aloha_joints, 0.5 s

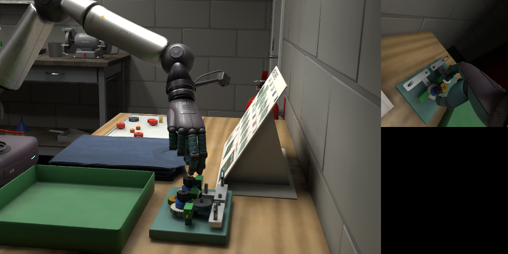R joints -6 37 -20 76 -26 53 75, 636 -167 105, -1 -1 -100, 32 -95 0, 48, tips 15 15 124, 24 78 125, 6 78 125, -10 40 63, -22 39 56. Torso joints 566. Base. Camera 733 -1094 412, -11 97 -24, 99 11 2
[-0.105, 0.651, -0.357, 1.329, -0.451, 0.934, 1.314, 0.50, 0.015, 0.015, 0.124, 0.024, 0.078, 0.125, 0.006, 0.078, 0.125, -0.010, 0.040, 0.063, -0.022, 0.039, 0.056, 0.566, 0.000, 0.000, 0.000]

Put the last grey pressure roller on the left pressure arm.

[-0.387, 0.363, -0.293, 1.719, -0.606, 0.770, 1.306, 0.50, 0.015, 0.015, 0.124, 0.024, 0.078, 0.125, 0.006, 0.078, 0.125, -0.010, 0.040, 0.066, -0.021, 0.039, 0.059, 0.566, 0.000, 0.000, 0.000]
